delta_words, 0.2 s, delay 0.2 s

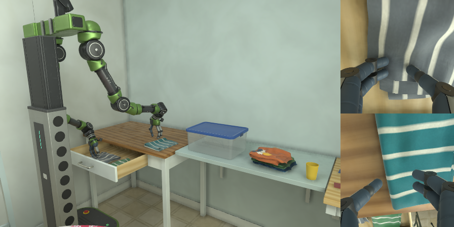R -128 553 1868, 0 100 0, 74 0 -67, 51, tips 0 -34 145, 12 33 146, -12 34 146. L -626 719 1906, 4 100 5, 73 1 -68, 30, tips 0 24 146, 12 -23 147, -12 -22 147. Base. Camera 1400, 0 20 98, 100 2 0

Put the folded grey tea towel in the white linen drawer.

R right 0 close 1t500500500i500500500m500500500 L down 1 tipaway 0 close 23t500485495i500512497m500512497 B500500500
